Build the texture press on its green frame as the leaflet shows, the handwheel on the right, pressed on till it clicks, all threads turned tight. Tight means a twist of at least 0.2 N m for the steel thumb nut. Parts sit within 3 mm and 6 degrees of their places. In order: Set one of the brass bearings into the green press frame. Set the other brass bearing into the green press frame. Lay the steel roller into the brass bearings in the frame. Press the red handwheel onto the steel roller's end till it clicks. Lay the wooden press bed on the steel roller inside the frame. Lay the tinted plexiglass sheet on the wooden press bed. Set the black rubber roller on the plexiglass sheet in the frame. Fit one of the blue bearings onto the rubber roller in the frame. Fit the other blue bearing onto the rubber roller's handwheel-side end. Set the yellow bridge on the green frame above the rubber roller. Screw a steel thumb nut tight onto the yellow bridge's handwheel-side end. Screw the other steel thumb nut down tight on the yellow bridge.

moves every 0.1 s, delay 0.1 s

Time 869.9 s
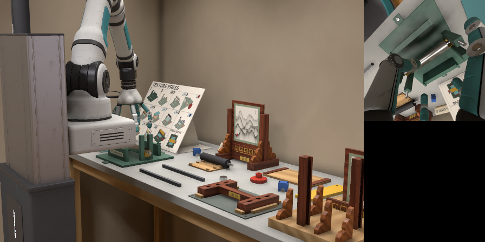C510 R452591742503600504581495559100t500472646i597469640m542558646r457559647l403469640e440463661

Rt500481500i484505506m504505500r497504500l516505506
Rt500481499i484505505m503505500r498503500l516505505
Ri484505504m502503500l516505504
Ri484505503r499501500l516505503
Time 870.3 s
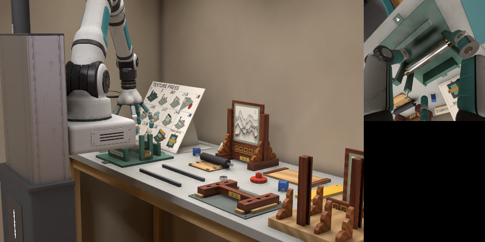C510 R452591742503600504581495559127t500447647i578475648m547565647r453565647l423475648e440463662

Rt500498500i484505502l517505502
Rt500501500i485505501l514505501
R501497498i489504500l511504500
R505486495500495500500i492503499l508503499
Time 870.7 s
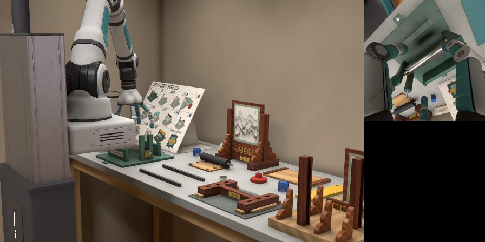C510 R452591742503600504581495559133t500441646i558481651m548566647r452566647l442481651e440463662

R513476490500490500500i494502498l506502498
R528474480499485500500t500499500i495502498l505501498
R542479471499482499500i495502498l505501498
R550486467499481499500i495502498l505501498
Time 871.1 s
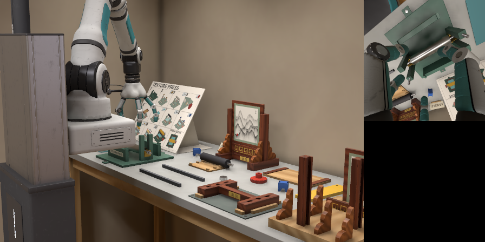C510 R458583738503600504572495569132t500442646i549484649m548566647r452566647l451484649e442459655

R552493465499482500500i495501498l505502498
R553498465498483500500
R553499465498483499500
R552499465499483499500
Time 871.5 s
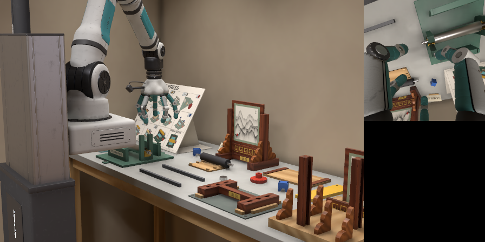C510 R480580723502600503551496586133t500441646i544486647m548566647r452566647l457486647e448455646

R552499464499484499500
R552500464499484499500
R552501465499483500500
R552504465499483500500
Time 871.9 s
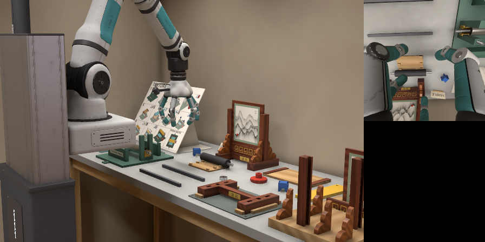C510 R502580708502600502529497596133t500441646i543486647m548566647r452566647l457486647e455455641

R553508465499483499500
R552512466499483499500
R550516467499483499500
R549521467499483499500
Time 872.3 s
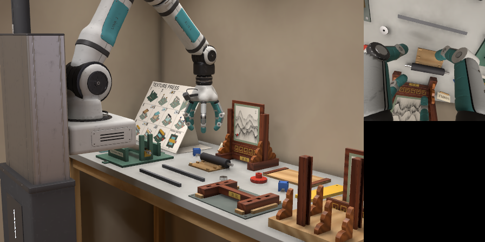C510 R525583694500600502504498600133t500441646i543486647m548566647r452566647l457486647e465457639

R548524468499483499500
R547528469499483499500
R546530470499483499500
R544531470500484500500
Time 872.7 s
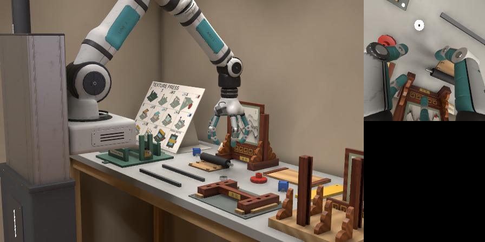C510 R546594680500600501478499598133t500441646i543486647m548566647r452566647l457486647e480465638

R541530472500485500500
R533524477499487499500
R523516484499491499500
R511507492500496499500
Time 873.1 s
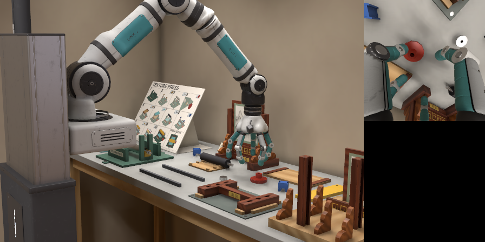C510 R563606668499600500457500590133t500441646i543486647m548566647r452566647l457486647e494476637

hold
hold
R499499500
hold
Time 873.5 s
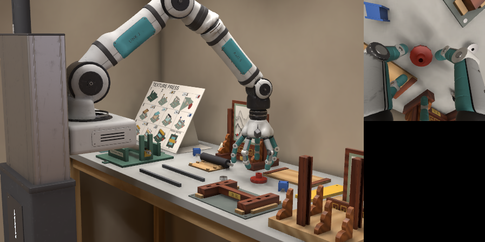C510 R566608666500600500454500589133t500441646i543486647m548566647r452566647l457486647e496477636

hold
R500509498
R500519497500499500500
R500523497
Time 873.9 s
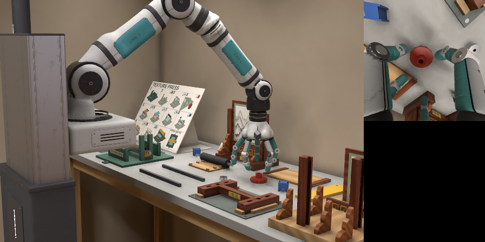C510 R566611666500600500454500589133t500441646i543486647m548566647r452566647l457486647e497478636

R500521498
R500516499
R500510499
R500504499
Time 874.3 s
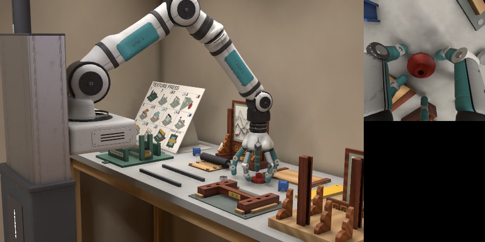C510 R566620665500600500453500588133t500441646i543486647m548566647r452566647l457486647e500483638

hold
hold
Ri490503500l510503500
Ri493503501l508502501
Ri492503501l508502501
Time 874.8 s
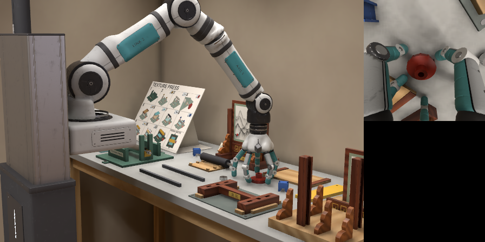C510 R566620665500600500453500588133t500441646i541486647m548566647r452566647l459487647e501484638

Ri491503500l509503500
Ri490503499l510504499
Ri490503499l511504498
Ri488503498l512503497
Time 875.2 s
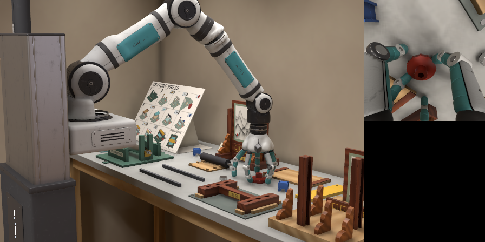C510 R566620665500600500453500588133t500441646i534490648m548566647r452566647l467490649e501484638

hold
Ri488502497l511501497
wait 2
R499496500
R499491500
